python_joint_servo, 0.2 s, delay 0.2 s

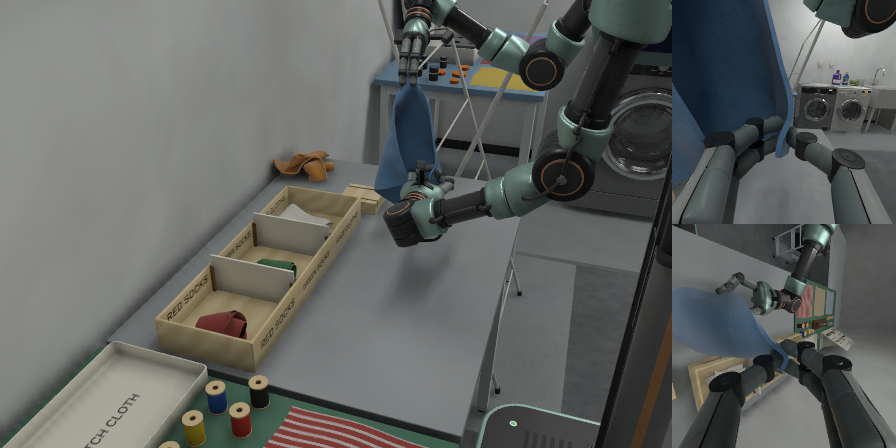R joints 21 6 100 65 -113 -66, 475 -84 371, -11 79 -61, -4 61 79, 0, tips 0 -8 146, 12 5 148, -12 5 147. L joints 5 -5 57 86 -87 -28, 396 -43 181, 0 -100 0, -100 0 0, 0, tips 0 7 143, 12 -9 145, -12 -9 145. Torso joints 940. Base. Camera 126 1246 800, 32 -81 -50, -93 -36 -1
right.servo_j([0.360, 0.100, 1.740, 1.134, -1.967, -1.153])
right.gripper.move(0.000)
right.move_thumb(0.000, -0.008, 0.146)
right.move_index(0.012, 0.005, 0.148)
right.move_middle(-0.012, 0.005, 0.147)
left.servo_j([0.087, -0.089, 1.003, 1.496, -1.520, -0.484])
left.gripper.move(0.000)
left.move_thumb(0.000, 0.007, 0.143)
left.move_index(0.012, -0.009, 0.145)
left.move_middle(-0.012, -0.009, 0.145)
torso.move(0.940)
base.move(0.000, 0.000, 0.000)

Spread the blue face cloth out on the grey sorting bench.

right.move_thumb(0.000, 0.009, 0.139)
right.move_index(0.012, -0.009, 0.141)
right.move_middle(-0.012, -0.007, 0.141)
left.move_thumb(0.000, -0.001, 0.140)
left.move_index(0.012, -0.002, 0.143)
left.move_middle(-0.012, -0.001, 0.143)
